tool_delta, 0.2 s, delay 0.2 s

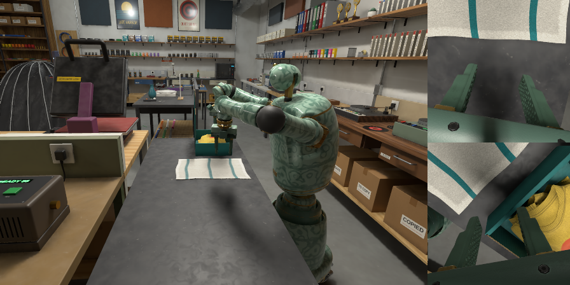R 41 369 1336, 0 100 1, -87 0 49, 44. L 51 394 1047, 0 100 7, 99 1 -13, 51. Base. Camera 1349, 1 32 95, 100 -2 0

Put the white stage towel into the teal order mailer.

R530500530500500472500 L513481528500497491499 B500500500
